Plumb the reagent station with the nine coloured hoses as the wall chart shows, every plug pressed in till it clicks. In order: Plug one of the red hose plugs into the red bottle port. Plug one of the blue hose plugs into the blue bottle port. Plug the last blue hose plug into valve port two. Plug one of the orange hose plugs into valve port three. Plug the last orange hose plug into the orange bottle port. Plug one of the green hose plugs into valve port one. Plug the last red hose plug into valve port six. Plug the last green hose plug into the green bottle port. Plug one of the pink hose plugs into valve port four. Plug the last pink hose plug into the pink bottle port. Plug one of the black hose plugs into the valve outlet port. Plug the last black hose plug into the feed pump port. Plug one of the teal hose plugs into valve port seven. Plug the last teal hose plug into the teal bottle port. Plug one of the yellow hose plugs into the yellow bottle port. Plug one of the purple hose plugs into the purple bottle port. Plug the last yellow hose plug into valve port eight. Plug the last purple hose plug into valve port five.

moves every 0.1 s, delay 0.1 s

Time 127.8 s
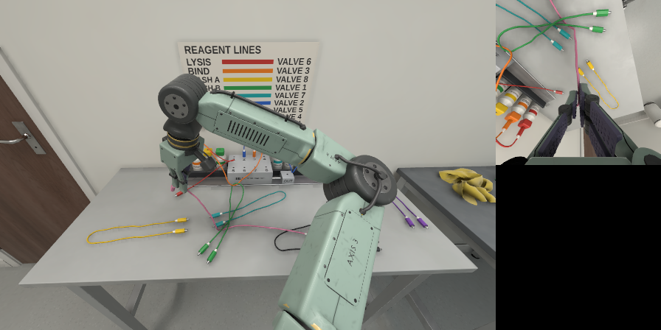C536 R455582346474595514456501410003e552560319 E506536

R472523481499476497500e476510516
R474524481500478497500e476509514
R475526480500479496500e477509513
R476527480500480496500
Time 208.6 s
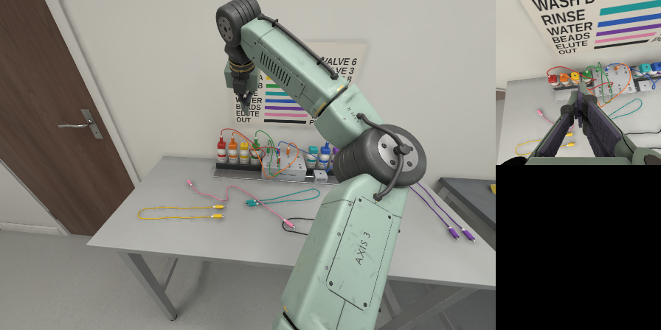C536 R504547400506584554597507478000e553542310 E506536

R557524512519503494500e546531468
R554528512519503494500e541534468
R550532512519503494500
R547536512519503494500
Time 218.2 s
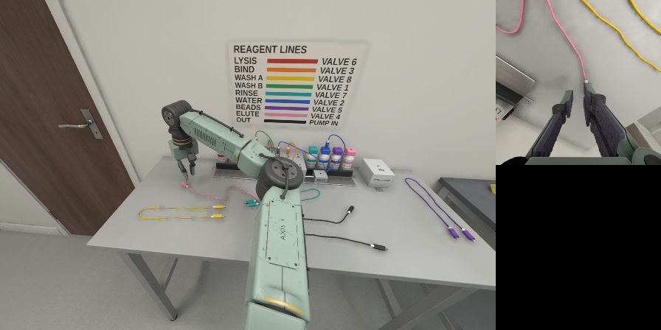C536 R444609396492599512417500444022e519571336 E506536

hold
hold
hold
hold
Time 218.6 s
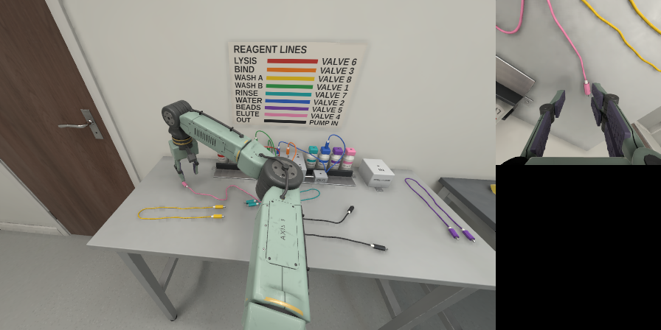C536 R444609396492599512417500444045e519571336 E506536

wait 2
R499501499500499500478
R498504498500497499500
R494511496500493499500
R491517495500489500500
R492520495500490500500
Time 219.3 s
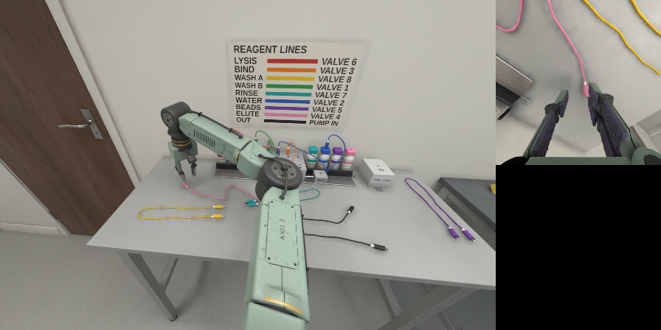C536 R443611395492599511420500441030e519572336 E506536

R495520497500494500500
R497517498500497500500
R499515499
R500510500
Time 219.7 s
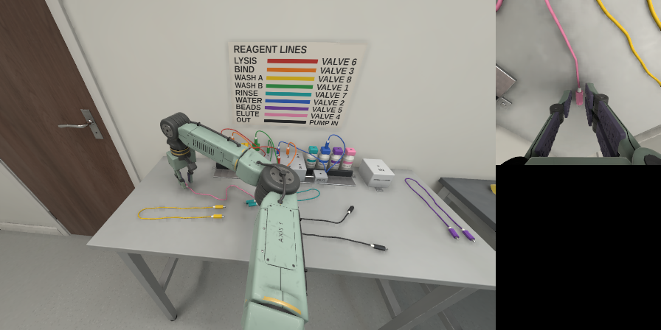C536 R441619393491599510426500433023e518577336 E506536

hold
R500501500
R500500500501500500477
hold
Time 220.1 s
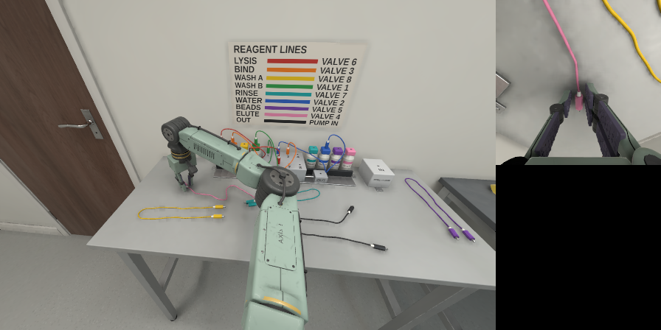C536 R441622393491599510426500432023e519579336 E506536

R500500500500500500500
hold
R500500500
hold
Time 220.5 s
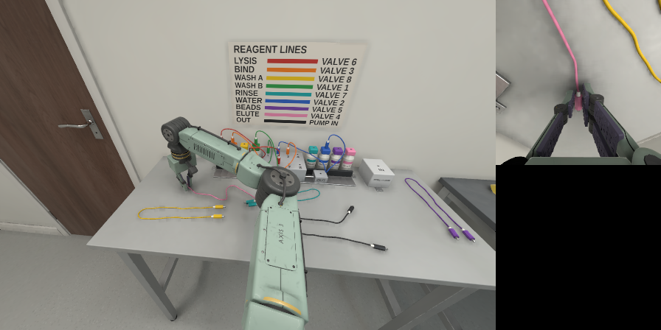C536 R441622393491599511426500432013e519579336 E506536

Re502496499
R500498500
R500495500
R500487500
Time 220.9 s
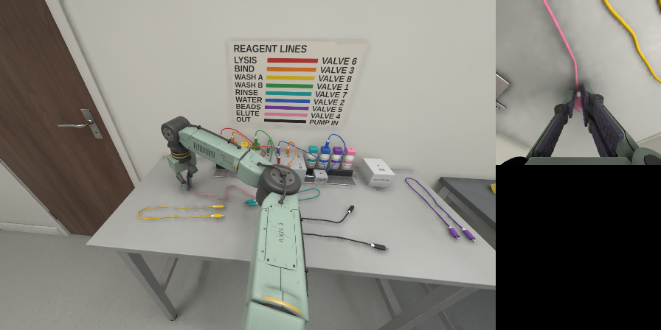C536 R441621393491599511426500432013e519577336 E506536

R500479500
R500474500
R500476500
R499484500
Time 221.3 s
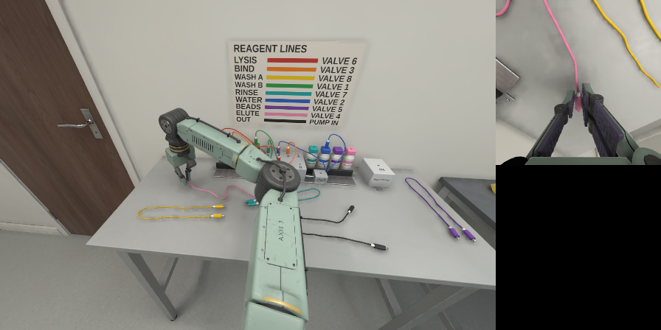C536 R441613393491599511426500432013e518574336 E506536

R499491500
R500497500
hold
hold
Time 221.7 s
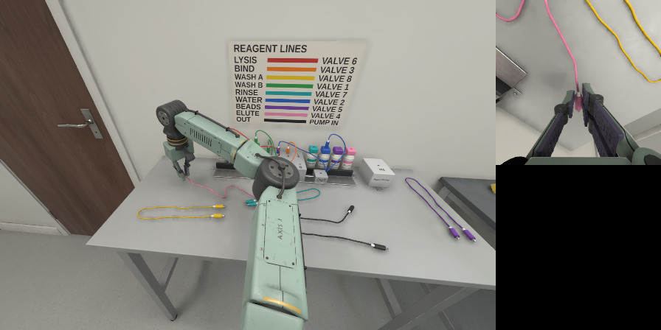C536 R441609393491599511426500432013e517571336 E506536

R500500500
hold
R500498500
R501493500501498499500
R502481500502491498500e500485498
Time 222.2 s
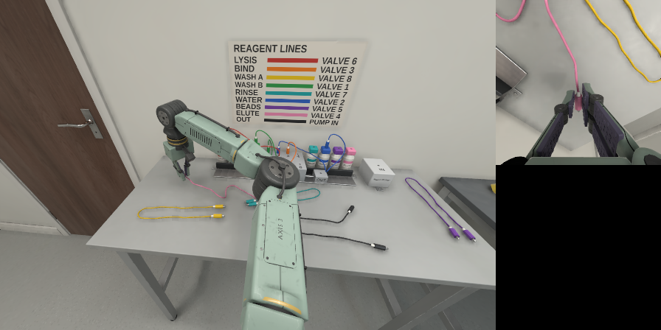C536 R441608393491599511426501432013e517571336 E506536

R504467500504482497500
R507453501506473495500
R510445502508466493500
R514439502509461492500e500466492
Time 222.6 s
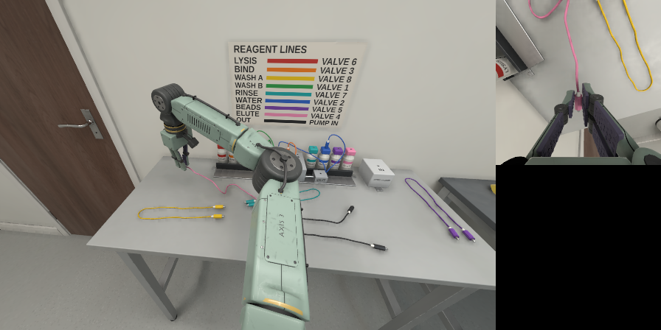C536 R443594394493599515450509414013e517564335 E506536

R519440502509460491500e504465490
R526444503508461489500e507468488
R533447505508460488500
R540452506508460487500
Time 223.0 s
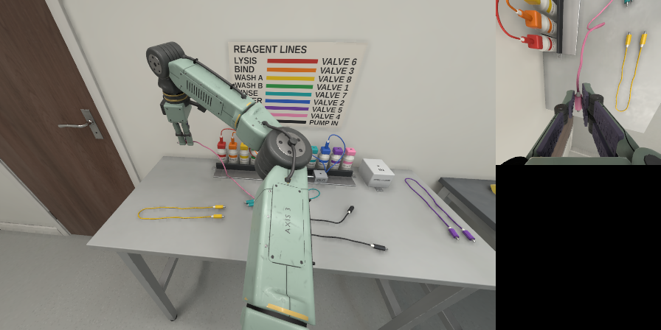C536 R452569395496597523506523403013e518551331 E506536

R545457506508460487500
R550465506507461486500e527484485
R555472507507460485500e531487484
R559480508507461484500e535493483
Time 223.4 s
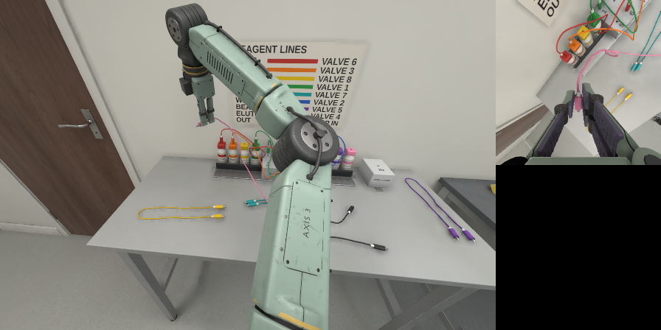C536 R471553397499595531561526425013e526543326 E506536

R561488509507462483500e538499483
R563495510509467483500e542504482
R563501510511474484500e546510479
R562508510514485486500e550516474
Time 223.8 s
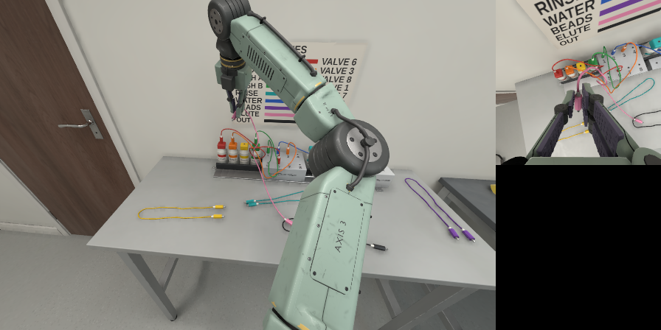C536 R497548400502591542594513467013e542542318 E506536

R560513510518494489500e551521472
R559519511520500492500e552529468
R557523511521502493500e548534467
R554529512522503493500e544539465
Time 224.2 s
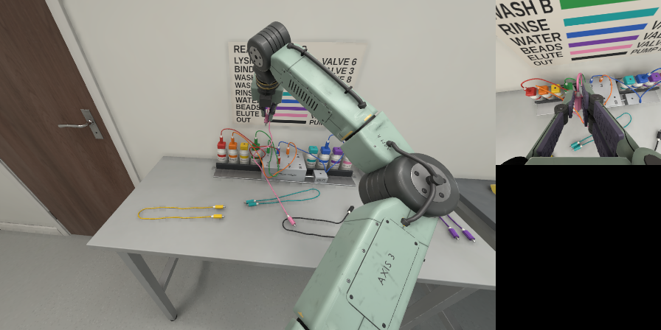C536 R522554404512576564597504477013e563550306 E506536

R550534512522503493500e538543466
R548541512523503493500e534549465
R543545512523503493500e528556467
R535548512522503494500
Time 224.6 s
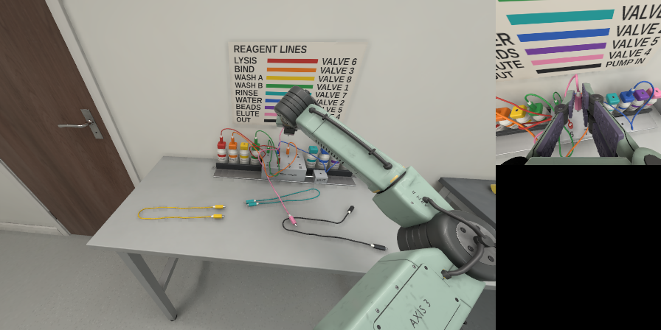C536 R543569409522550584597502474012e579568292 E506536

R528550512521503494500
R521550513519502494500
R515543515515502495500
R511530518509501497500
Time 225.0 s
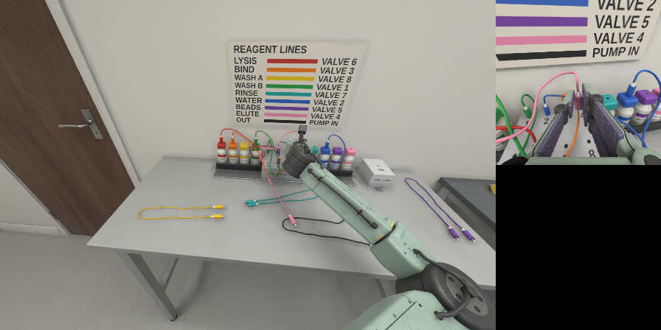C536 R553589414527523593596501472012e584593282 E506536

R508518520
R507509520
R505504516
R503501510
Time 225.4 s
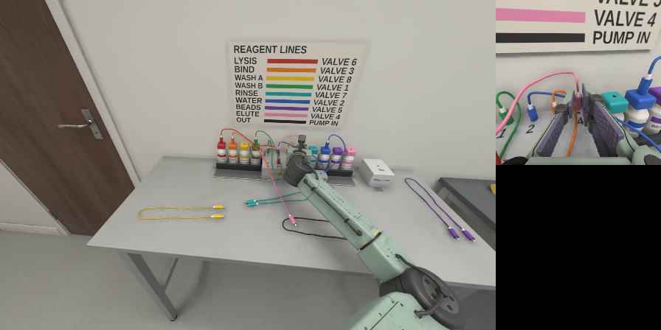C536 R557596421528518594596501471012e581602284 E506536

R502501504
R501500502501500500500
hold
R500500500
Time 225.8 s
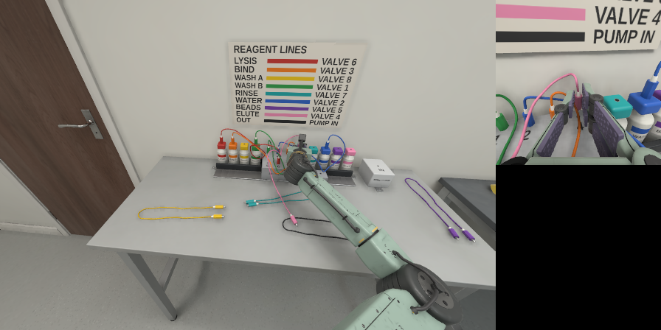C536 R558597423528517594596501471012e580602286 E506536

hold
R500501500
R499503500499500499500
R499506500499500497500
R499507500
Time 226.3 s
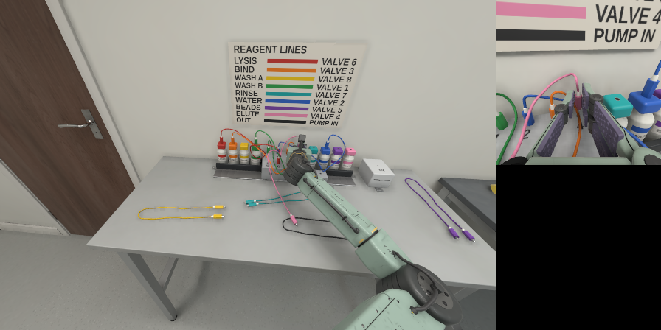C536 R557597423528517594596500471012e580603286 E506536

R500508501
R500508501
R500508500
R500509500
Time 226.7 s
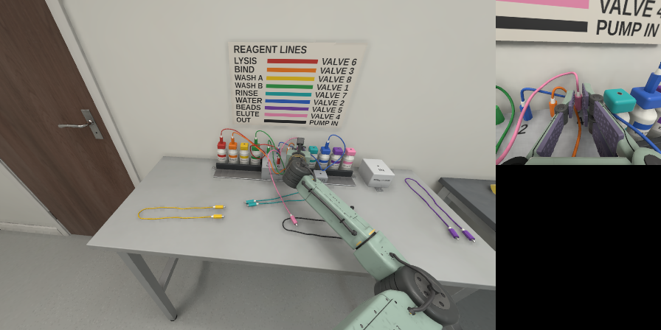C536 R557600423529517594596498471012e580604286 E506536

R500510500
R500511500
R500511500
R500511501
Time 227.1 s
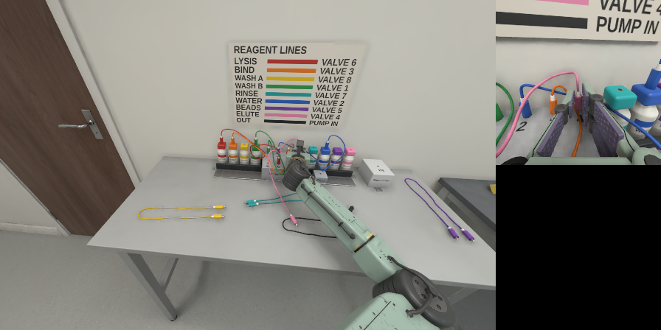C535 R557602423529515595596498471012e579606286 E506536

R500508501
R500503501
R500499501
R500498501
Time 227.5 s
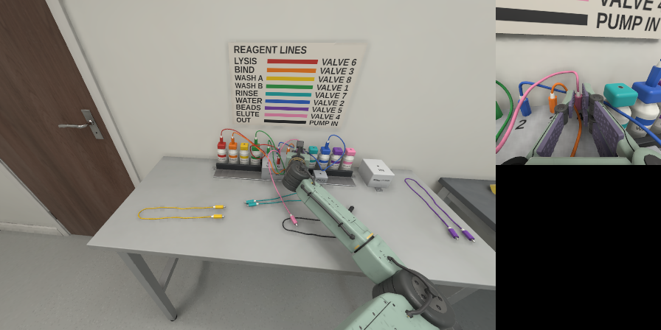C536 R557602423529516594596498471012e579607285 E506536

hold
hold
R500499500500500500514
R500499500500500500512
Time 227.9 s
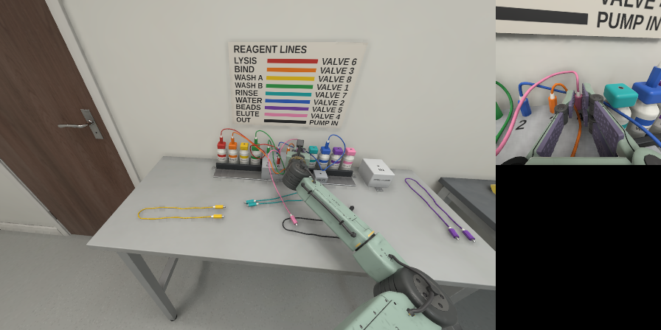C536 R557602423529517594596498471013e579605286 E506536

R500500499
R499501498
R497501491
R495499484
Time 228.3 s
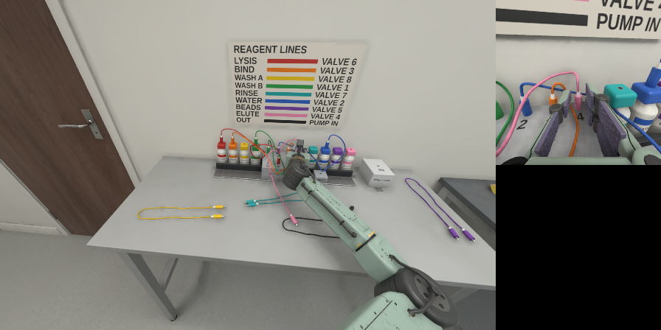C536 R557602422529517594596498471025e580605285 E506536

R494498477
R493497473499500500500
R492495467496500501500
R491492460492500503500
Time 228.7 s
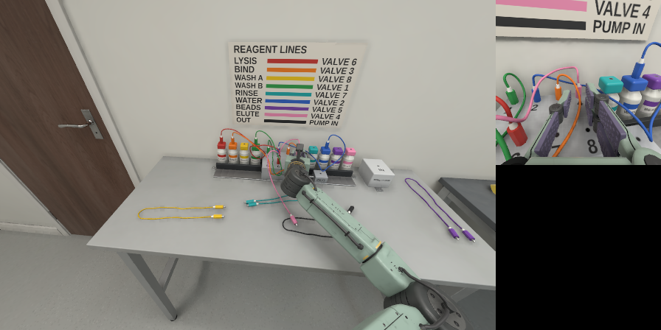C536 R554601412529518594596498471025e582606280 E506536

R490489452486500505500
R489488446480500505500
R488487442477500506500e512457482
R488486441475499506520e509457483
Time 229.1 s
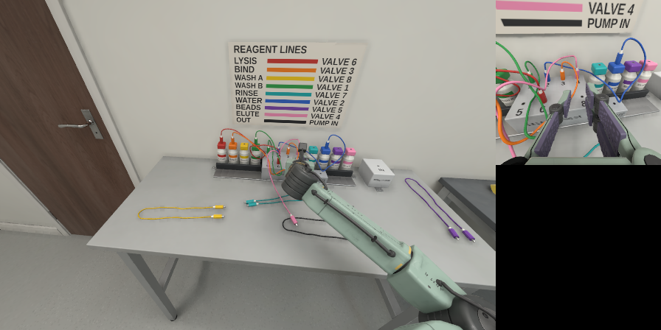C536 R549597392527539588596498471025e587596271 E506536

R489488446475497503500e506459486
R490490452475494499500
R492497464475488493500
R493502475475483489500
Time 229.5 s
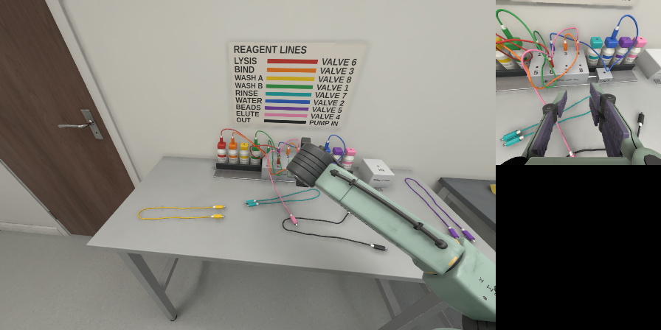C536 R545592371521567571597492478043e590580264 E506536

R494507481476480488500
R494509484476480490500
R494512485476485496500
R493515484476491500500
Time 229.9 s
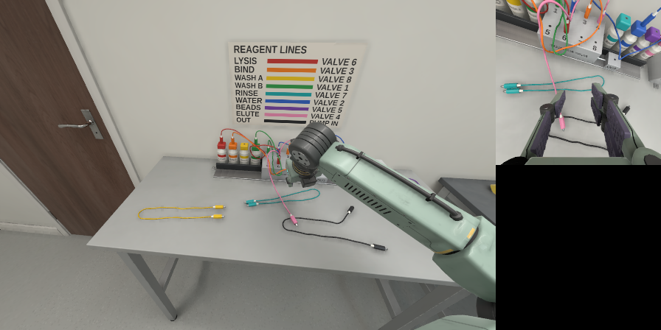C536 R542596363516585550596476511045e589569265 E506536

R494518485476497503500
R494519486476499505500
R495521488476501506500e492499523
R496521489477501506500e491492520
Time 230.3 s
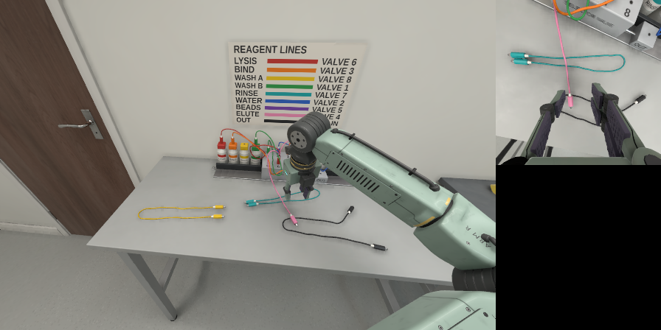C536 R539603357508598519597487522045e587566274 E506536

R497518492481501505500e492487514
R498515495486500504500e494491511
R499510498493500502500
R500505499497500501500
